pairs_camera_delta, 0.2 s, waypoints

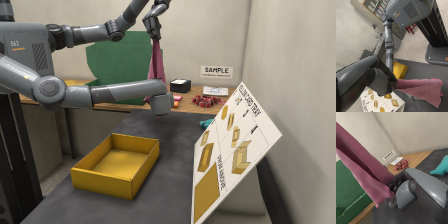R -51 -59 1037, -56 0 83, 82 -18 55, 27, tips 17 25 123, 25 69 125, 6 68 124, -15 69 121. L -56 -313 962, 18 97 18, 68 -25 69, 0, tips 16 -36 122, 23 -46 123, 6 -49 124, -13 -48 121. Base. Camera 444, 1 -93 -35

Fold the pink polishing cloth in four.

R: position x=-5 y=-1 z=+5 rotation rx=-0.3 ry=-1.5 rz=-0.6 grip=+1 thumb thumb_x=+0 thumb_y=-1 thumb_z=+0 index index_x=+0 index_y=+0 index_z=+0 middle middle_x=+0 middle_y=+0 middle_z=+0 ring ring_x=+0 ring_y=+0 ring_z=+0 | L: position x=+0 y=+0 z=+0 grip=+1 thumb thumb_x=+2 thumb_y=-9 thumb_z=-3 index index_x=-1 index_y=+5 index_z=-2 middle middle_x=+0 middle_y=+2 middle_z=-1 ring ring_x=-1 ring_y=-1 ring_z=+0
